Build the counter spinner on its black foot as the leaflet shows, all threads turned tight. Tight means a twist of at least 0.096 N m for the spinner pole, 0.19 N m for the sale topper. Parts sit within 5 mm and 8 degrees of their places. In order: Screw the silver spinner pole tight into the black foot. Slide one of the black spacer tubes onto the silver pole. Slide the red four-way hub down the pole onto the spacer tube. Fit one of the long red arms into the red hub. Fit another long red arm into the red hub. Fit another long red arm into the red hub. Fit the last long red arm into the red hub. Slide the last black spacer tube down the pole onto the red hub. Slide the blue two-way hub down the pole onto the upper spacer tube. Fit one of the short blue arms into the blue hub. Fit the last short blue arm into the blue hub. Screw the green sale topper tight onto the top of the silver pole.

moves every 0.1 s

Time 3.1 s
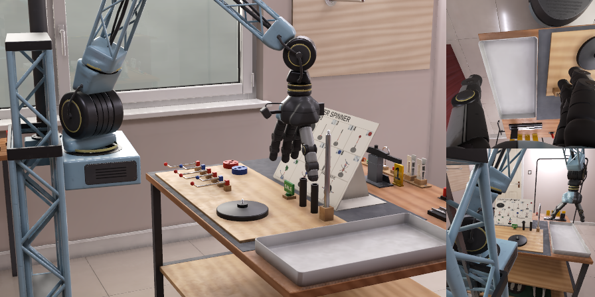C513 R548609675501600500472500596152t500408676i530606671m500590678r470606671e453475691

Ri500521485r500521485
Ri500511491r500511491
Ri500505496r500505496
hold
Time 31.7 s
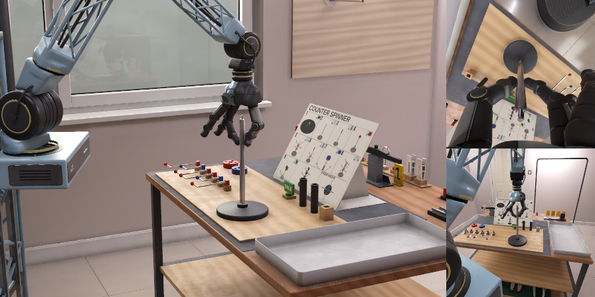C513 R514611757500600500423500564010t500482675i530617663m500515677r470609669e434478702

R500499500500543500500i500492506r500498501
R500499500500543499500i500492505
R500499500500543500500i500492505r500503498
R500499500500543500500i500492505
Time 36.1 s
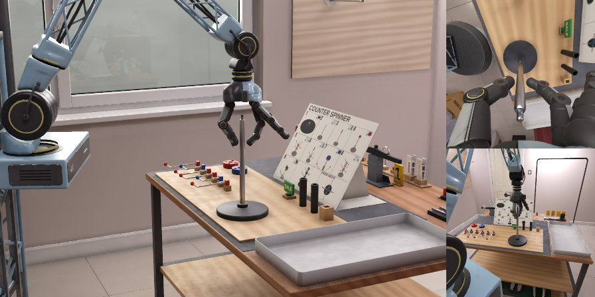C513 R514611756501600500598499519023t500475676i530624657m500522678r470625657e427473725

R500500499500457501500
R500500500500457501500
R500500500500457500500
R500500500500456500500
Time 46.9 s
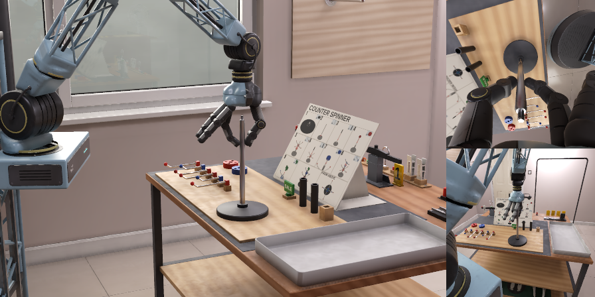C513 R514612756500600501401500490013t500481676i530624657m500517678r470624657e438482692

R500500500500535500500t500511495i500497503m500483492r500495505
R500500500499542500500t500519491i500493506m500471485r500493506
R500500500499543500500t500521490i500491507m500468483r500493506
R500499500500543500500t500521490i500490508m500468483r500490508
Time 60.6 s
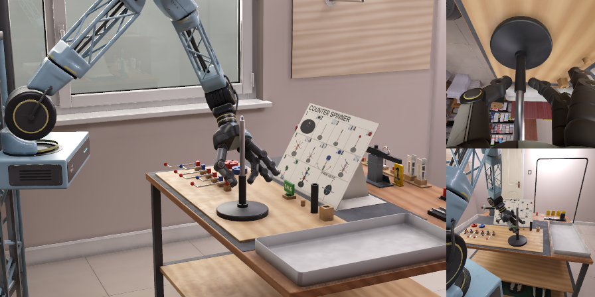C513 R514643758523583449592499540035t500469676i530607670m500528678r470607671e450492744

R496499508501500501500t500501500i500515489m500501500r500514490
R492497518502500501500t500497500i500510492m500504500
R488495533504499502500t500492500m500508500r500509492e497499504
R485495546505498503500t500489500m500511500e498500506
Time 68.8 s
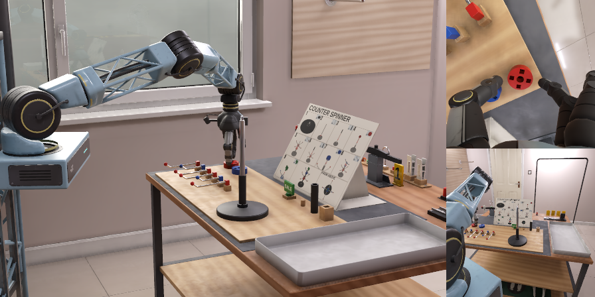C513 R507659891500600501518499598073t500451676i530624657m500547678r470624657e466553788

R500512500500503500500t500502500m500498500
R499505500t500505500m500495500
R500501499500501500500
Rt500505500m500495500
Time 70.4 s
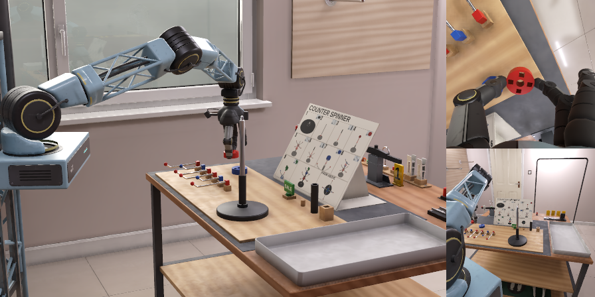C513 R507653891500600501520499598052t500460676i530614666m500536678r470614666e465549788

Ri500492505r500492505
R500499499i500493505m500485497r500493504
R500494491500502500500e504492490
R501487481500504500500i500496502r500495503e507482481
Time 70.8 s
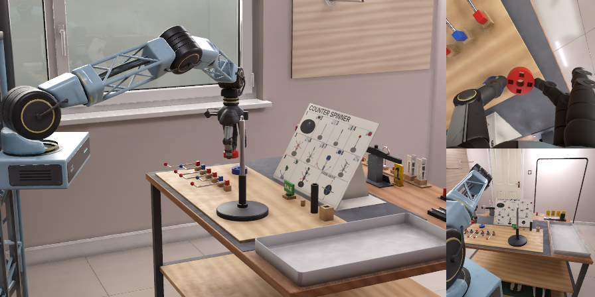C513 R507652889500600501521499598052t500460676i530607671m500536678r470605672e466548786

R503477466500506500500i500501499r500494503e509469468
R502471454500508500500
R503468448500509500500i500498501
R503466447500510500500r500496501
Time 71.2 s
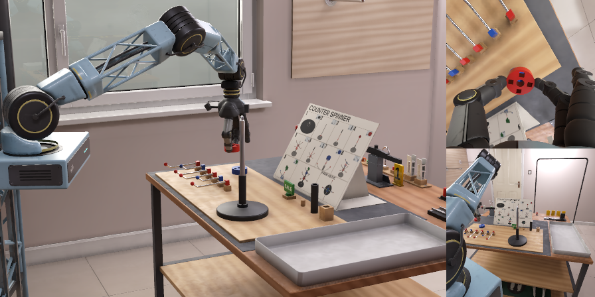C513 R508641871501600501532499595052t500461676i530606671m500536678r470599675e468531770

R503467447499510501500e498459454
R504467447499510501500i500497501r500497501e496463455
R504467446499510501500
R503466447500510501500i500497501
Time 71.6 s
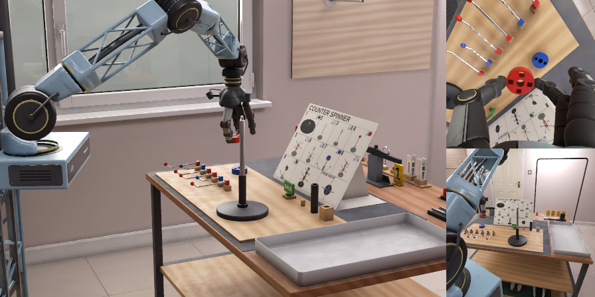C513 R509627849501600501545499589052t500461676i530601674m500536678r470595676e466513750

R503466447500510501500i500495502
R504467447499510501500e484469459
R503467448499509501500
R503467448499509501500
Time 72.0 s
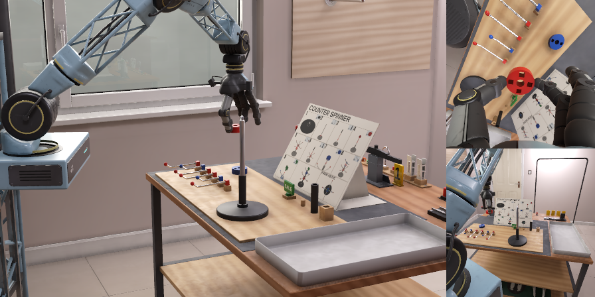C513 R510613826502600501558498582052t500461676i530596676m500536678r470595676e458498732

R503466447499510501500
R504467447499510501500
R504467447500510501500e474476466
R503466447500510501500e473477468
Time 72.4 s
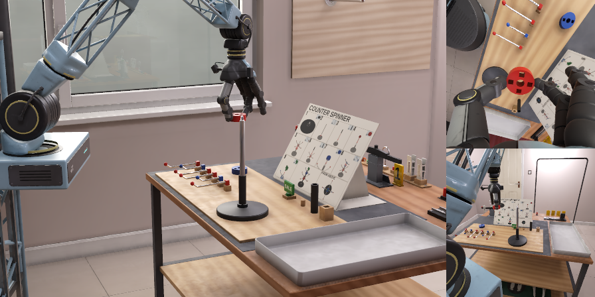C513 R511599803501600501569498572052t500461676i530596676m500536678r470595676e446486717

R504466447499510501500e470478472
R504466448499509501500
R503467449500509501500
R503470449500509501500
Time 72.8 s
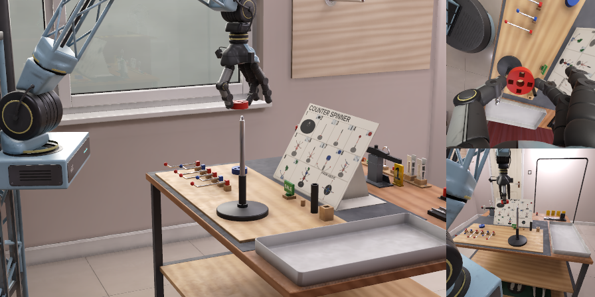C513 R512585781501600501579499562052t500461676i530596676m500536678r470595676e432476707

R503487448500508501500
R504506449500507501500e486495481
R504513458500505501500
R502510472500504501500
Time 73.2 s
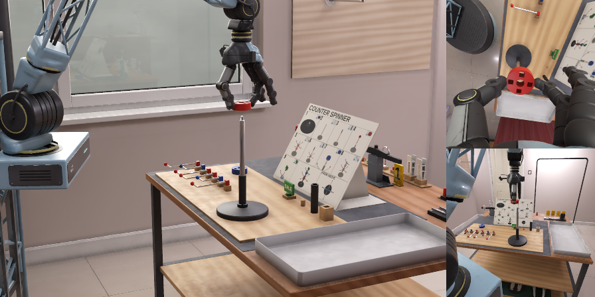C513 R514584760500600502584499554052t500461676i530596676m500536678r470595676e424473699

R500505487
hold
hold
hold
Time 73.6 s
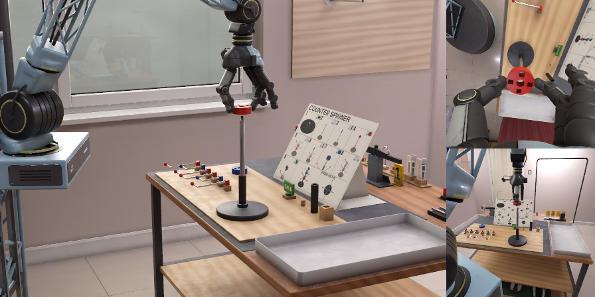C513 R514585756500600501586500552052t500461676i530596676m500536678r470595676e424473698

hold
hold
hold
R500504500
R500509500
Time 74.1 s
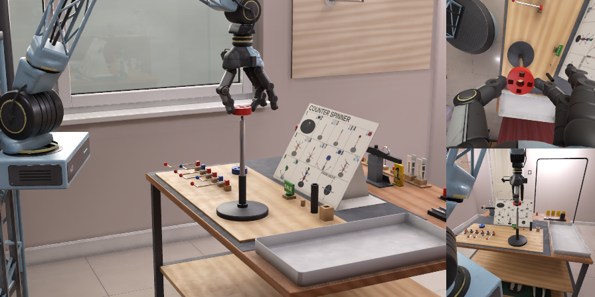C513 R514587756500600501586500552052t500461676i530596676m500536678r470595676e424473698

R500514501500500499500
R500518501
R499524501497500498500
R500529500493500496500e511504509
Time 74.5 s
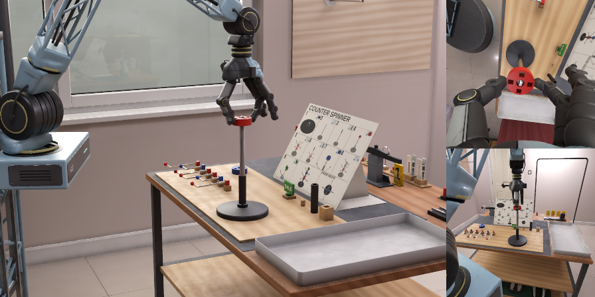C513 R514596756502600498586499552052t500461676i530596676m500536678r470595676e427474699

R498530502486500492500e512505515
R497529503481499488500e514506520
R497529504478499486500e520510523
R497531504477500486500e530517524
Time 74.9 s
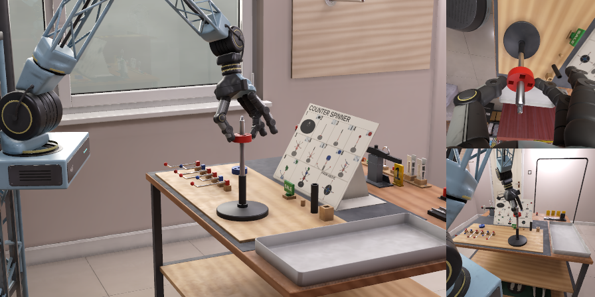C513 R513609757518594471585500552052t500461675i530596676m500536678r470595676e434478706

R498534504479500486500e537523524
R499538503484499489500e536525524
R499540502490499493500e530523525
R499539501495500497500e522519523
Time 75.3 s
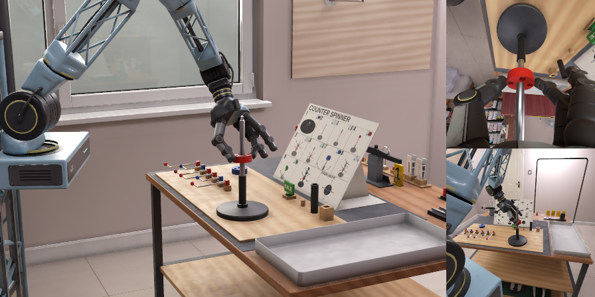C513 R513625758529583453585499552052t500461675i530596676m500536678r470595676e449488716

R499533500
R500522500
R500512500t500507499i500499500m500489498
R500505500t500502500m500497500
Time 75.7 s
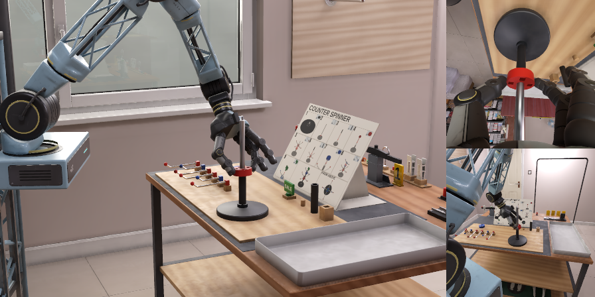C513 R513634758529583453585499552052t500461676i530595676m500536678r470595676e454493721

Rt500499500i500501500m500501500
Ri500501500
Rt500499500m500501500
Rt500499500
Rt500497500m500503500
Rt500492500i500510494m500508500r500511494
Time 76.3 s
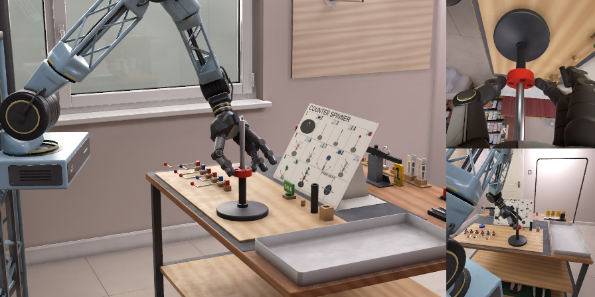C513 R513634758530583453585499552057t500459676i530596676m500539678r470595676e455493721

Rt500491500i500517490m500509500r500520489
Rt500493500i500517490r500520488
R497499505t500497500i500514491r500517488
R492498512501500501500i500511492r500511491
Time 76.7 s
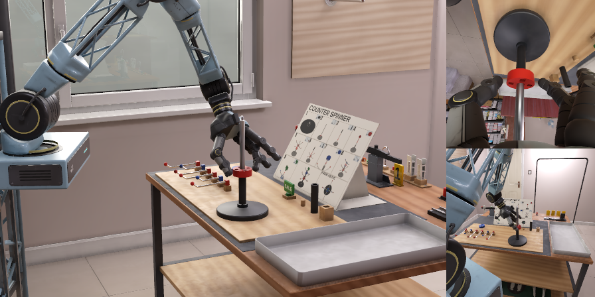C513 R513634758529583453585499552073t500451676i530614665m500547678r470616664e455493721

R485497525503499501500i500510492r500508494
R478496538504497502500i500507494m500499500r500505496e497498511
R474498547504489502500t500504500m500496500e497499513
R474504550504479502500t500507500m500493500e497498513
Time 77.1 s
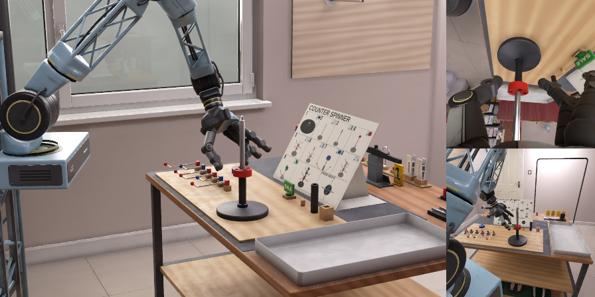C513 R505633774531586459581499558072t500451676i530624657m500547678r470624657e453492726

R475508550504471501500t500511500m500490500e497498513
R477510550504466501500t500512500m500489500e497499510
R477512550504463501500t500512500m500488500e499501507
R478512550504461501500t500512500m500488500e502503505
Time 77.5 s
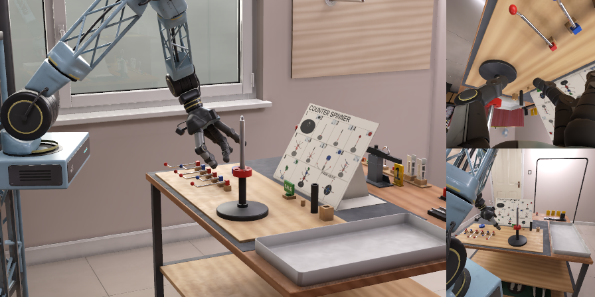C513 R495637796544588482545496589048t500463676i530624657m500534678r470625657e452492731

R478512550504461501500t500504500m500497500e506506503
R479513550504461502500t500504499i500498502m500494498r500498502
R480513549504462503500t500501500i500501500m500497500r500501500
R481512548504463503500t500505500m500495500
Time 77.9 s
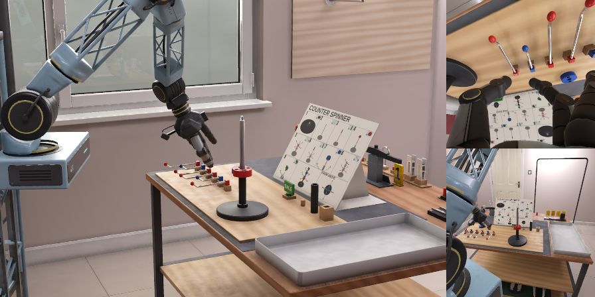C513 R486642819544589511489493599034t500469675i530624657m500527678r470624657e456495733

R484510541503469502500e515515499
R490507528502478502500t500501500m500498500r500499500
R495504515502487502500t500504499i500499501m500493498r500499501
R499501506t500501500i500501499m500499500r500501498
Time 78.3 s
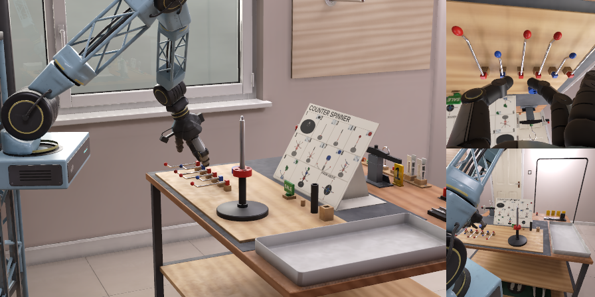C513 R480645832535590527457490589027t500473676i530623658m500523678r470621660e460500733

R500500501501499500500t500503499i500501499m500496499r500503498
Rt500500501i500502498m500503501r500504496
Rr500503497
R502502500
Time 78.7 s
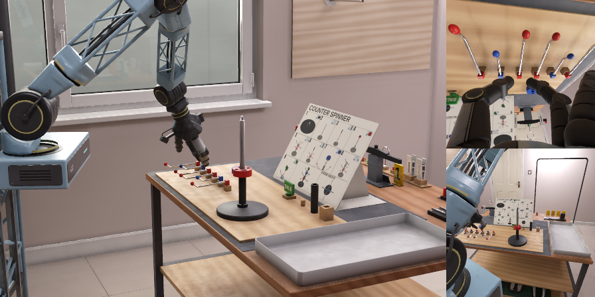C513 R480645833535590528456489589025t500474676i530623659m500522678r470624657e460500733

R505505502i500503497
R510510505
R515516508
R517520510
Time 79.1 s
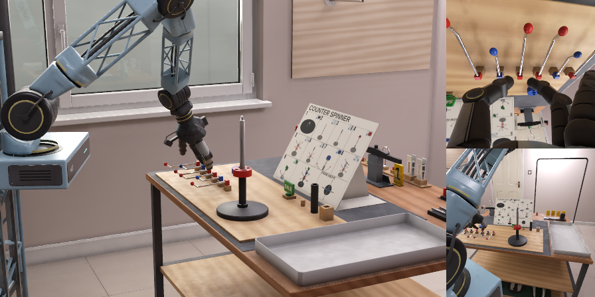C513 R485650835534590528456489589026t500474676i530622659m500524678r470624657e464505735

R516521511
R513518509
R508515506t500501500i500502498
R503509502t500505500m500496500
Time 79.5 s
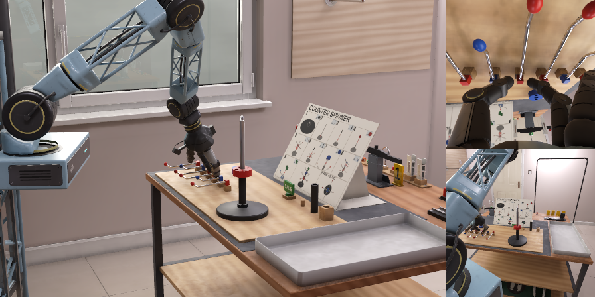C513 R490658839534590528456489589026t500474676i530622659m500524678r470624657e469513739

R502503501t500506500m500495500
Rt500506500i500503497m500495500
Rt500506500m500495500
Rt500506500m500495500
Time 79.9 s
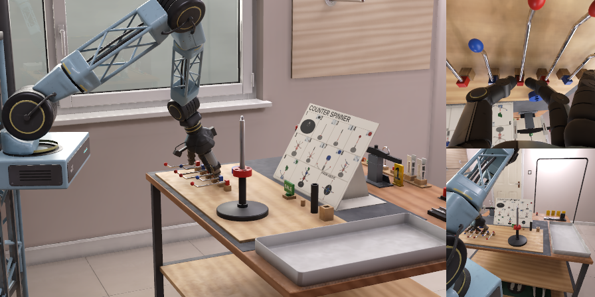C513 R491659839534590528456489589015t500480676i530621660m500518678r470624657e470514739

Rt500501500m500495500
Rm500498500
Rt500509496i500502498m500489495r500497502
Rt500516493i500499501m500479490r500493506
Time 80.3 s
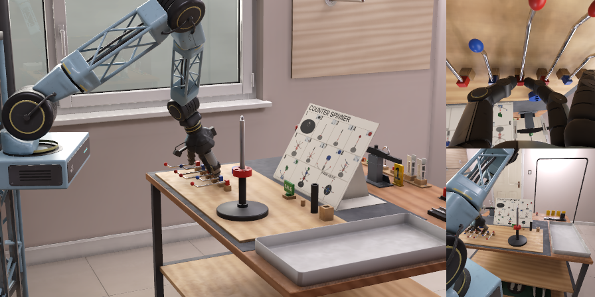C513 R490659839535589528456489589011t500481676i530620661m500515678r470624658e470514739

Rt500521491i500495504m500473486r500492506
R499495500i500493506r500492506
R499487500i500492506r500492506
R499481500i500493505m500473487r500492505e492487494
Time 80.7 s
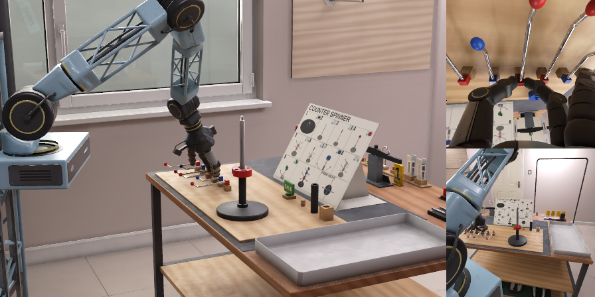C513 R490657839535590528456489589008t500484676i530613667m500515677r470614665e468512739

R500480500r500492505e492487493
R500487500i500499501r500492505
R500494500r500492505
Rr500492504
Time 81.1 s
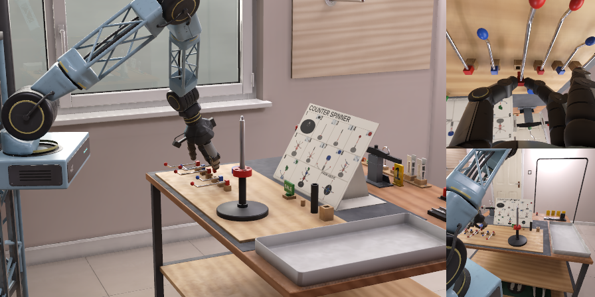C513 R490651839535589528456489589008t500484676i530608671m500515677r470604671e466508737

Rr500492504
Rr500493504
R500497494
R500493484499500500500
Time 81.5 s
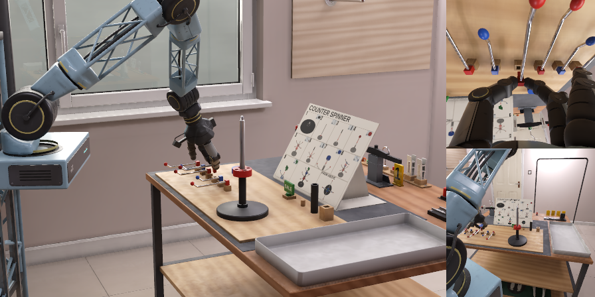C513 R490651838535590528456489589008t500484676i530608670m500515677r470596676e466507736

R499486470498500500500
R498480456498501500500
R498477447498501500500e475468463
R498476443497501500500e471467462
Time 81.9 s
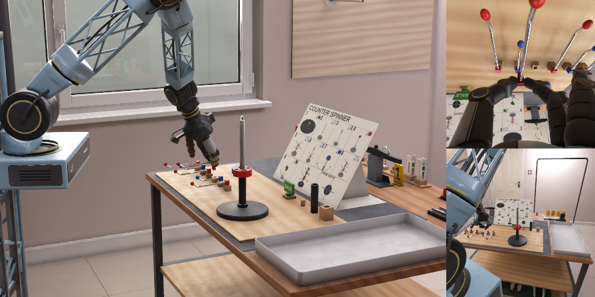C513 R490643821535590526456492590008t500484676i530608670m500515677r470595677e457496725

R498476443497502501500e466466465
R498475444497502501500e461466468
R498476444497501500500e458469471
R499477445496501500500e456471473
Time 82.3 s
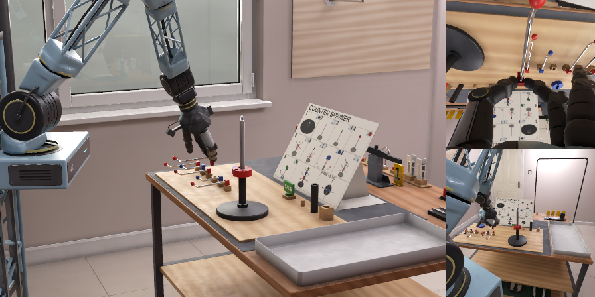C513 R489633796536591522458495591008t500484676i530608670m500515677r470595677e441482710

R499478449e458475476
R499480454497501500500e460479480
R500482456497501500500e458480490
R508486459499501501500e464484494
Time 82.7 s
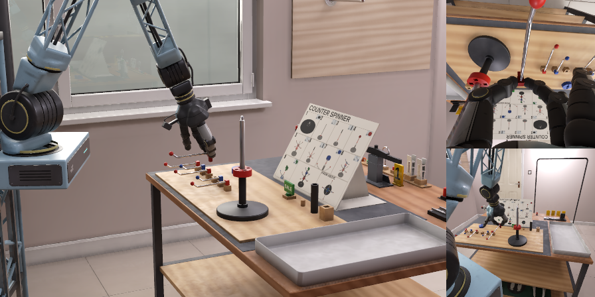C513 R488624775536592517459499591008t500484676i530608670m500515677r470595677e422471702

R516489461501500502500e478492487
R528494463503500502500e497503474
R538499466505499503500e515513462
R540502472506498503500e522519460
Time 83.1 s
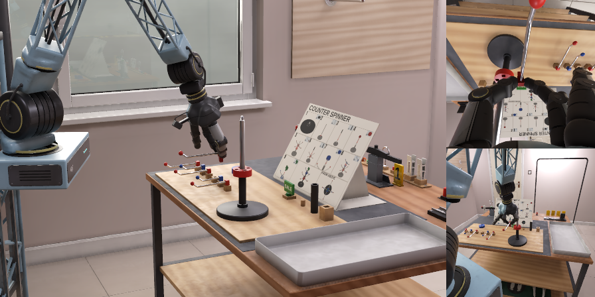C513 R499621759533592522459494591008t500484676i530608670m500515677r470595677e419472692

R532503480505499502500
R519501488
R508500495501499500500
hold
